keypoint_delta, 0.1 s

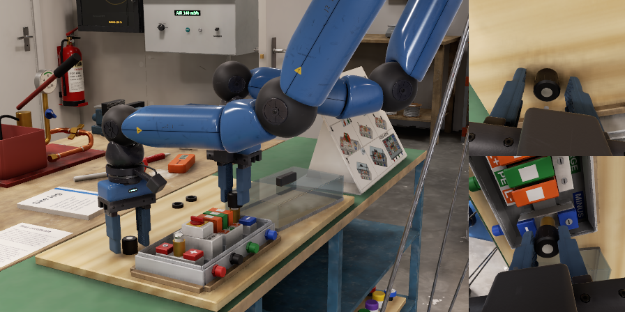R -4 391 1226, 1 100 1, -83 0 56, 28. L -203 460 1167, 0 100 0, 80 0 60, 49. Base. Camera 498, 0 25 97, 100 1 0

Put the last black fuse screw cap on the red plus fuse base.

R500500500496500502504500497 L500500500480500485520500515 B500500500
